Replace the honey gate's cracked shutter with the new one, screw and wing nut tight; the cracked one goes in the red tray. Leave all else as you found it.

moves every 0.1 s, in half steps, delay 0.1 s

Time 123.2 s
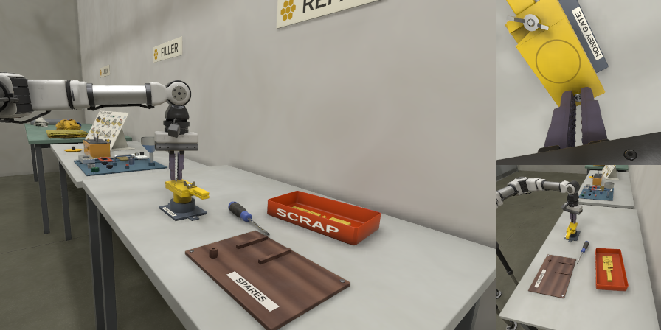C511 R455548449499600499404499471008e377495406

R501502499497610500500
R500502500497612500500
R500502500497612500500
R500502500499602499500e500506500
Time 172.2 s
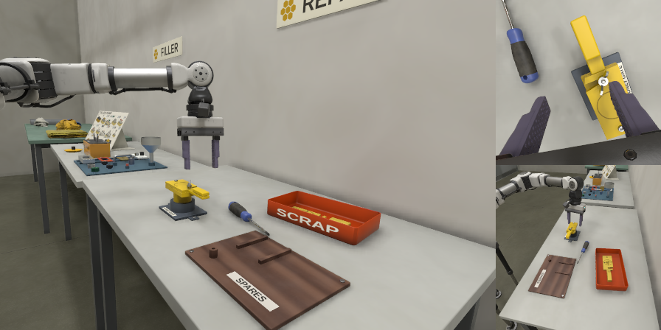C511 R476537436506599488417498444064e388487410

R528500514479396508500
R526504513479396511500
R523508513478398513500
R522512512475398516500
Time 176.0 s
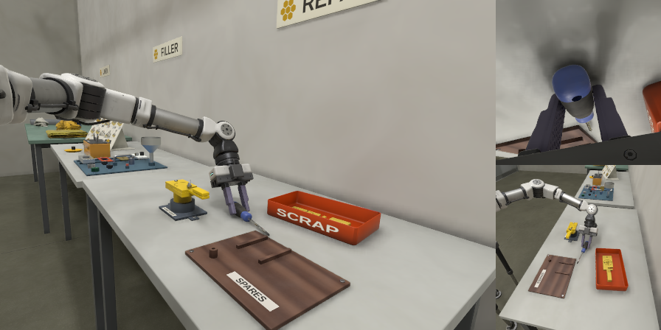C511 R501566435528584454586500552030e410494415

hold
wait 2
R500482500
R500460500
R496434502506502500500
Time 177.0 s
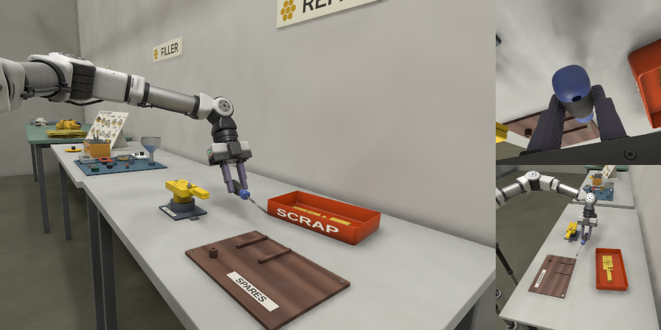C511 R499549436528588462587495550030e406482414

R468452514534510501500
R468458514533510502500e463450475
R468458512534510504500e461468478
R470458513534510504500e459478480
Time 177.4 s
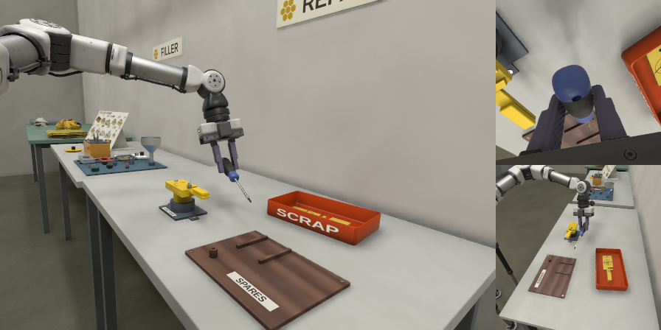C511 R492538439525595484590484540030e397468408

R468460514534510504500e461482481
R468460514534510504500e461486481
R470458513533510505500e464488481
R468458512533510508500e467494483
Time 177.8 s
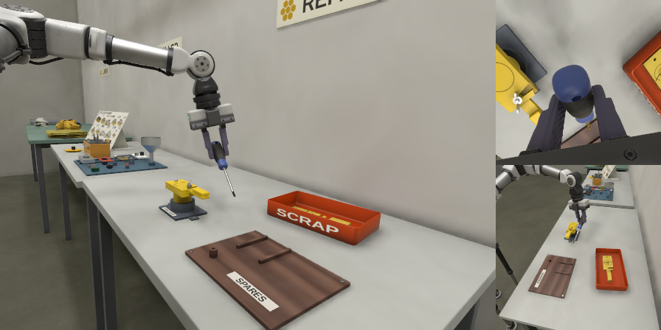C511 R485529442522597508593477528030e388464404

R468458512533510508500e467498483
R468456514533510508500e467500483
R468456514535508509500e468502485
R467460513535508509500e469504486
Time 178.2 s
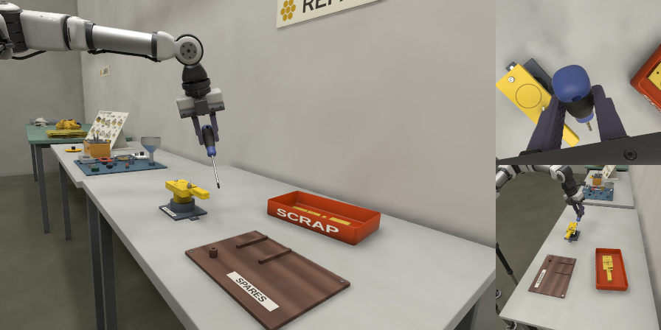C511 R478519445518593531596476514030e381463400

R468462512533508511500e468508488
R465464512533508511500e470514489
R464468513533508511500e468516488
R463476515532508512500e469508483
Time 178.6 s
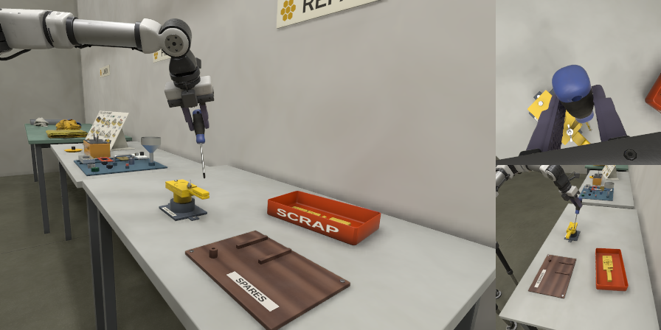C511 R470510448514583553598482503030e374465397

R461486513532506512500e469512483
R460498512532506512500e467526486
R460508512529506513500e465524485
R467510510523504510500
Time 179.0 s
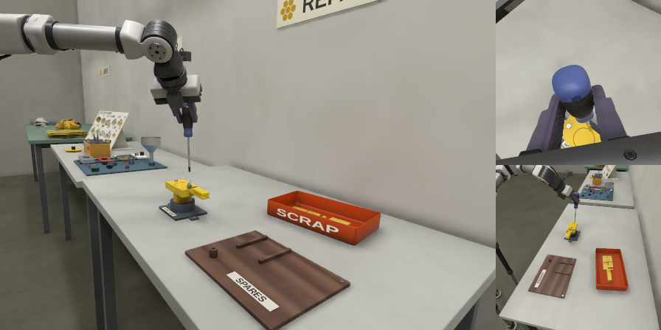C511 R462507451511569572599491494030e366469394

R479506505515502508500
R490504502507500504500
R496502502
hold
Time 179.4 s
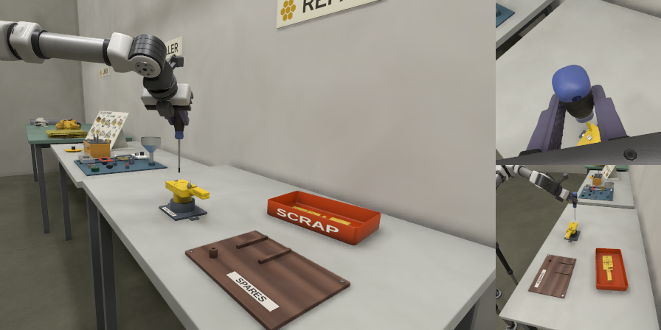C511 R457509452509560580600498491030e363470391

hold
hold
R500504494500514500500
R497510489500526500500
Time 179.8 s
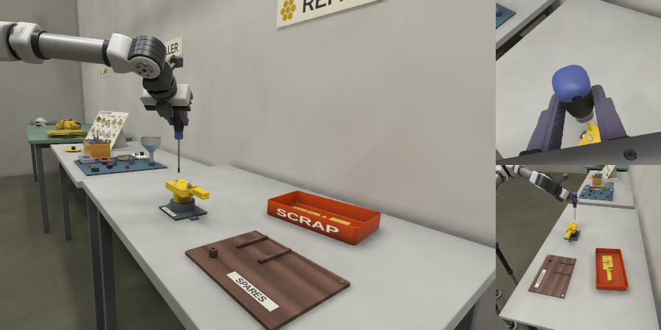C511 R457509452510560580599498490030e362470391

R494512489500530500500
R495512490500528500500
R498512493500516500500
R500512497
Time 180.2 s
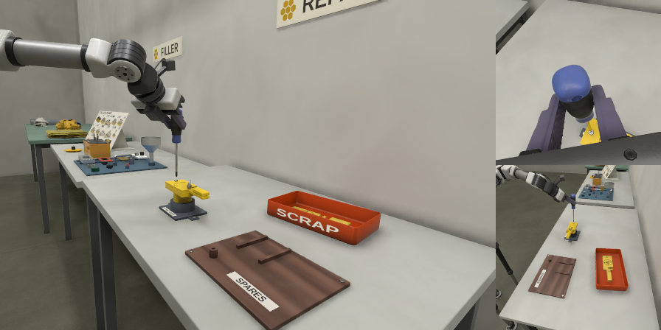C511 R456511450526560576595498470030e353475385

R500514500
R499512501500500500500
R499512501
R500512500
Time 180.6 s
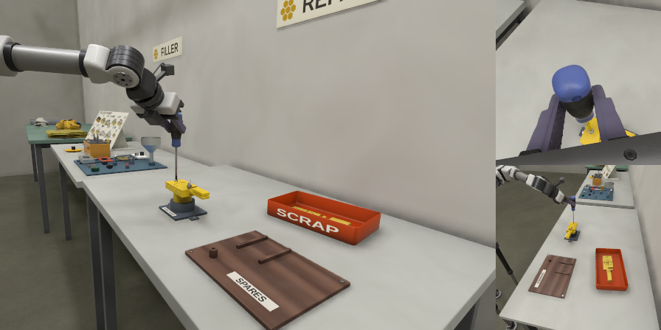C511 R456514450526559576595498469030e352478384

hold
R500512500
hold
hold
R501512501497514500500
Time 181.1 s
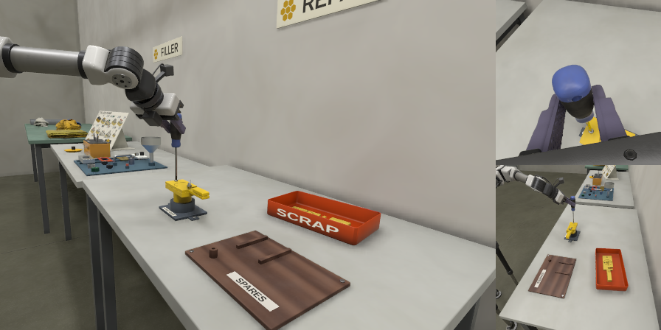C511 R456514450526559577595498469030e352478384

R501512501496530502500
R501512501496534502500e467510465
R503512500496536502500e476502467
R503512500497538503500e479500470
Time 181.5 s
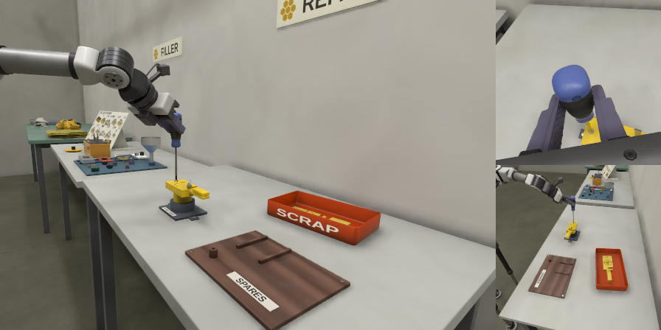C511 R456514450538559571589497454030e348480379

R503512497497538503500
R501512499497536503500
R503514497497538503500
R504514498497538503500
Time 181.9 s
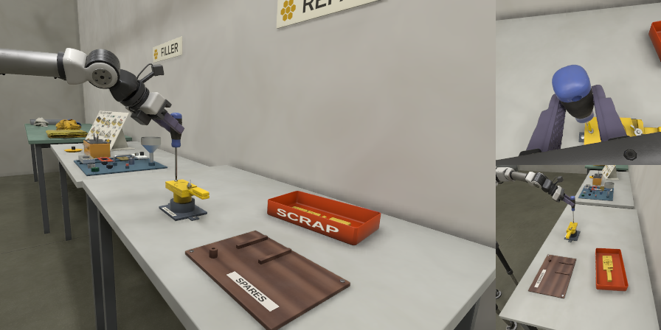C511 R456514449553559561576497436030e343481374

R503514500497538503500
R504514498497538503500
R503514497497538503500
R504514496499540501500
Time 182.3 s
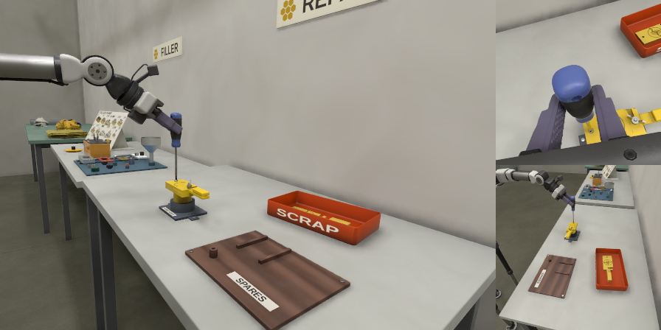C511 R456513449568559544556497417030e342485373

R504514496499538501500
R505514497499528501500
hold
hold
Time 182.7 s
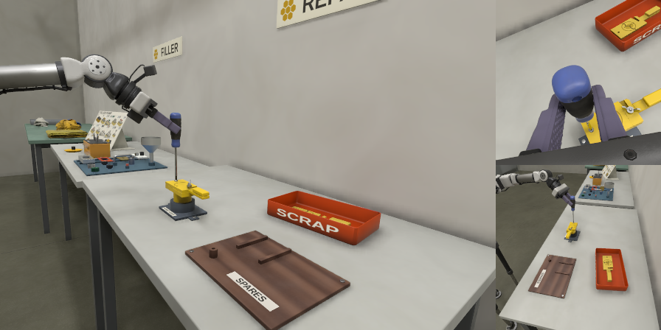C511 R456513449575559529537498407030e343494376

hold
R506508500499492501500
R504504501499480501500
R503500500499482501500
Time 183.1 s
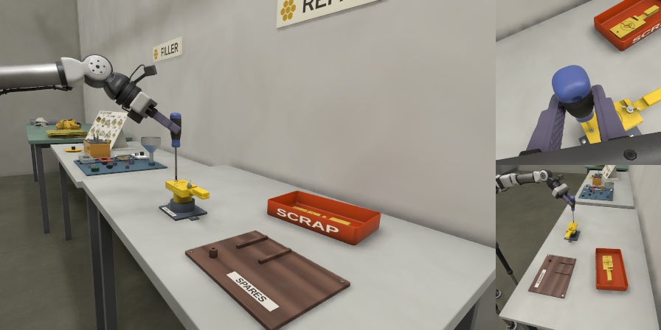C511 R456513449575559529537498407030e343493375

R501496499
R501492499
R500492500499500499500
R500494500
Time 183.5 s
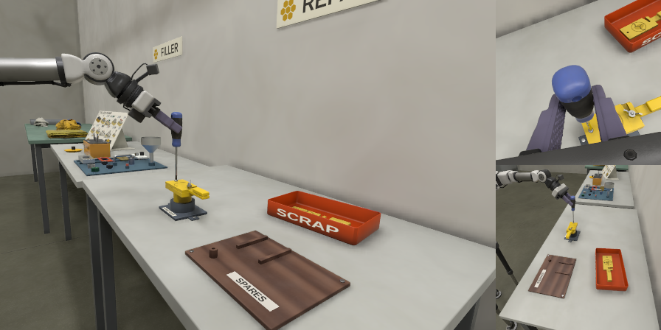C511 R457513449572560536546498411030e343488374

hold
hold
hold
R503492500
R506482500
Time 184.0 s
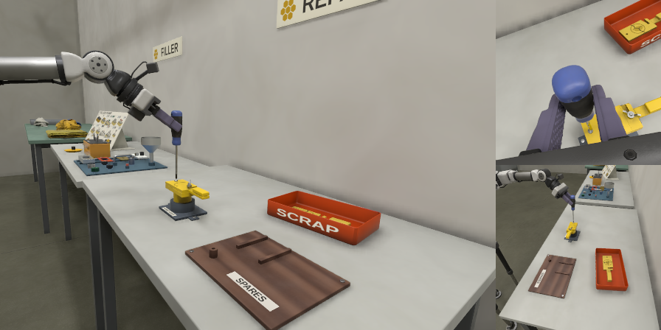C511 R457512449572560536546498411030e343488374

R510480498
R513484498
R508490500
hold
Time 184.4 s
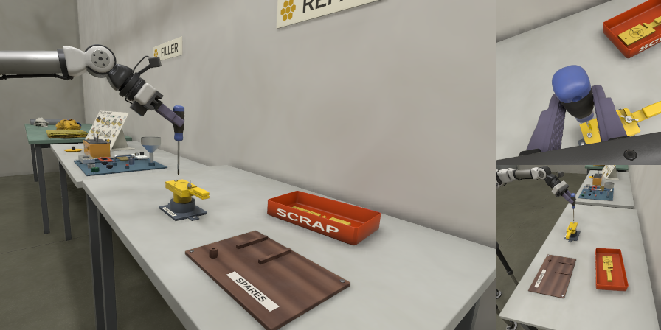C511 R458509449572560536546498411030e344485375

R500500500
hold
hold
R513496498489496501500
R527492494474490499500
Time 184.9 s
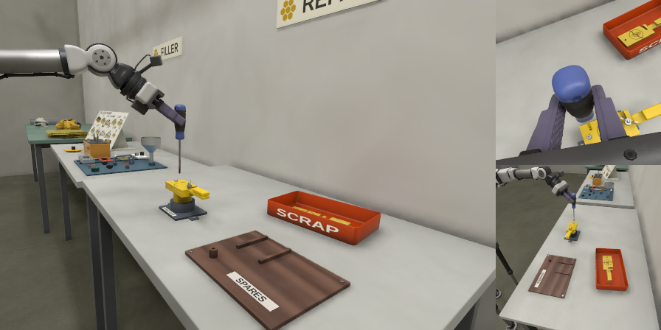C511 R459508449572560536546498411030e344485376

R543496488459482501500
R553504486446476503500
R557518484439472505500
R554532484437468508500
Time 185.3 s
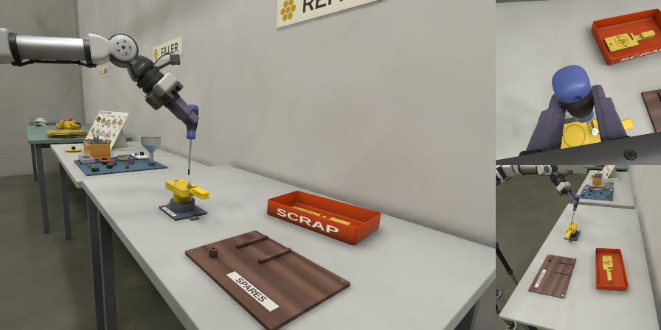C511 R469508446566571523559469425030e352476383

R552546484437464511500
R549556485438464512500
R546564485440462516500
R546566485442462520500
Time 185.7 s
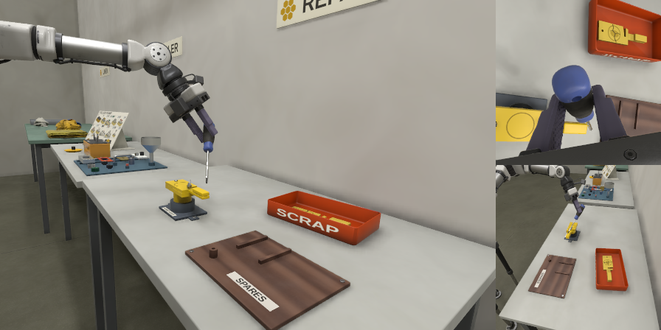C511 R480519442556583501577448464030e367469395

R546566485443460522500
R546564485445460526500
R544564483446460527500
R544564483448460531500
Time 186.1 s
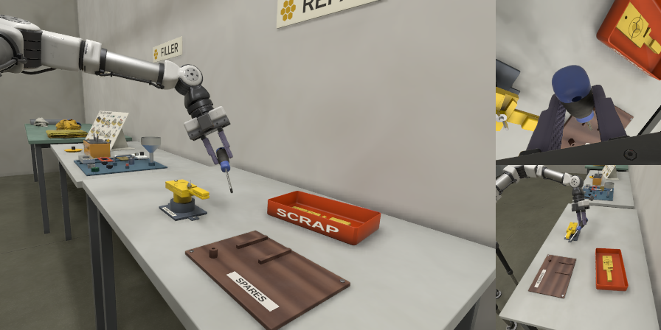C511 R489532440545587481589455506030e385469405

R543570485451460534500
R545578486455462535500
R533586490468472527500
R518586495481484515500
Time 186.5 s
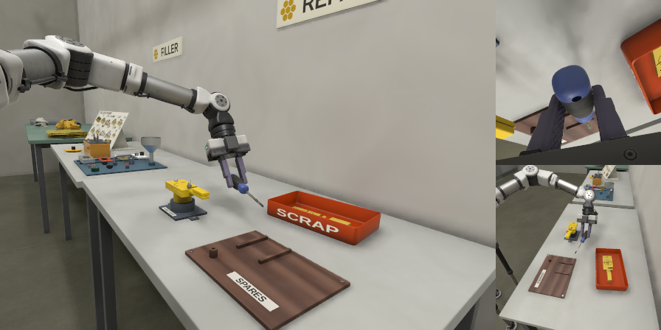C511 R499548436531586459589488544030e406476412

R505570497492492506500
R501548499
R499534501
R499526501
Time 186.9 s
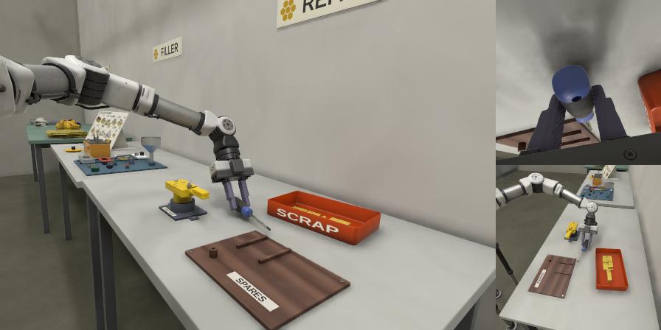C511 R501564435528584454586500552030e413486415

R500514500
hold
hold
R500500500500500500525
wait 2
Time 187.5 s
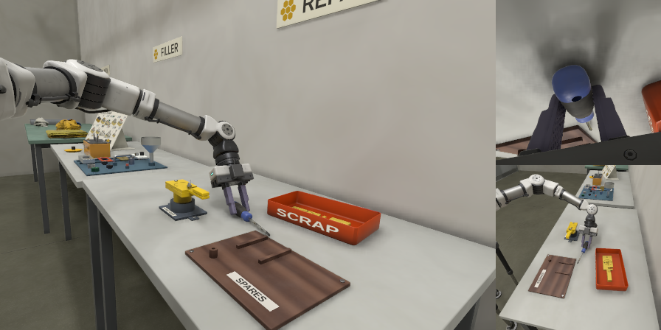C511 R501566435528584454586499552030e413488415

hold
hold
hold
hold
